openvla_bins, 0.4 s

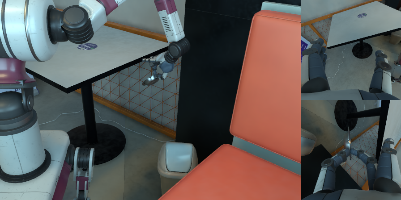R 28 -129 1382, -40 39 83, -46 -87 19, 0, tips 0 -9 145, 23 87 142, 0 6 146, -23 87 142. L -958 -311 1289, 63 0 78, 61 62 -49, 126, tips 0 76 145, 23 -74 147, 0 -74 147, -23 -74 147. Camera 1334, 1 -86 -50

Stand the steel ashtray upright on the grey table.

89 85 107 139 73 141 0 128 128 128 128 128 128 128 128 128 128 128 128 128 128 128 128 128 128 255 128 128 128 128 128 128 128 128 128 128 128 128
